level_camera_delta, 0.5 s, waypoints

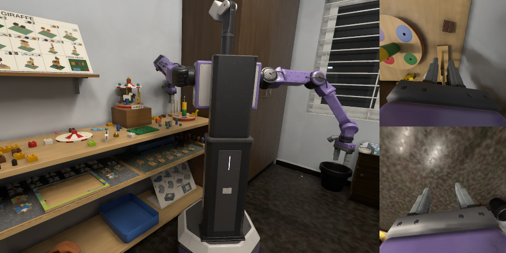R 925 468 1101, 0 100 0, -13 0 99, 60. L -154 214 1694, 0 100 0, -63 1 78, 24. Base. Camera 1120, 1 24 97, 100 -3 0

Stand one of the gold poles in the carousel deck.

R500500500 L500502499501500501476 B500500500
